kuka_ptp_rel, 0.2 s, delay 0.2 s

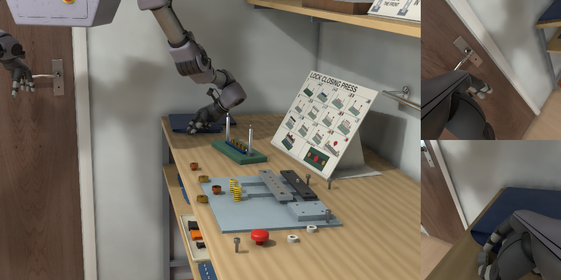R joints 30 15 42 64 -75 -40, 508 -252 19, -37 52 -77, 87 49 -9, 11, tips 15 27 125, 22 62 126, 5 44 68, -11 40 61, -27 38 55. L joints -34 33 137 11 -63 26, 320 340 175, 0 0 -100, -100 0 0, 96, tips 15 12 123, 26 -105 124, 5 -106 125, -16 -106 122, -40 -102 103. Torso joints 605. Base. Camera -1610 -765 589, 94 20 -27, 21 -98 1

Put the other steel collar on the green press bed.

R: PTP_REL {A1 -8.30, A2 0.04, A3 15.93, A4 -3.32, A5 3.11, A6 6.79}
R: GRIP(0.0)
L: PTP_REL {A1 -0.07, A2 0.05, A3 0.01, A4 -0.01, A5 0.05, A6 0.06}
